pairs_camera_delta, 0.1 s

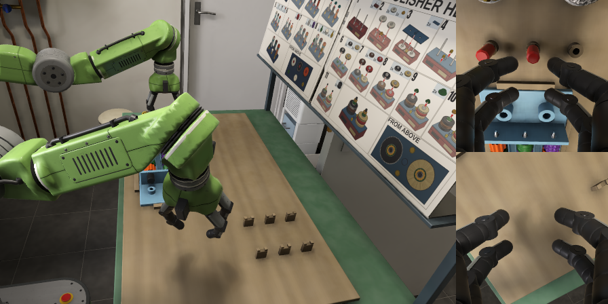R -56 127 607, 1 61 79, 96 22 -18, 44, tips 18 -30 146, 18 30 147, -18 30 146, -18 -30 147. L -207 -118 1063, -9 84 54, 97 -6 25, 28, tips 19 22 147, 18 -22 146, -18 -22 147, -18 22 146. Base. Camera 582, 9 -83 -54

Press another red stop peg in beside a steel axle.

R: position x=+0 y=+0 z=+0 grip=+1 thumb thumb_x=+0 thumb_y=+0 thumb_z=+0 index index_x=+0 index_y=+0 index_z=+0 middle middle_x=+0 middle_y=+0 middle_z=+0 ring ring_x=+0 ring_y=+1 ring_z=+0 | L: position x=+0 y=+0 z=+0 rotation rx=+0.3 ry=-0.1 rz=+0.0 grip=-1 index index_x=+0 index_y=+0 index_z=+0 middle middle_x=+0 middle_y=-1 middle_z=+0 ring ring_x=+0 ring_y=+0 ring_z=+0 | base forward=+0 left=+0 turn_left=+0.0
